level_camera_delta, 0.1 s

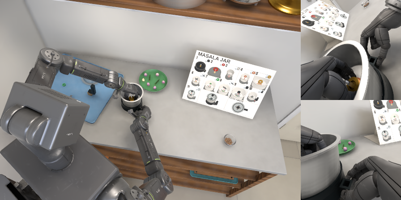R -10 1058 626, -42 71 56, 80 0 60, 16, tips 12 23 104, 20 51 105, 5 52 105, -8 36 47, -18 35 43. L -59 1029 684, -1 100 0, -98 -1 -21, 24, tips 12 -21 105, 20 -58 105, 4 -58 105, -8 -33 49, -18 -33 44. Base. Camera 1082, 4 83 55, 100 -5 0

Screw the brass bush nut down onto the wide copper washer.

R500500500500500500485t502519494i498490496m500492497r500500500l500500500 L500500503500539499485t503478493i498510498m500508498r500499499l500499499 B500500500
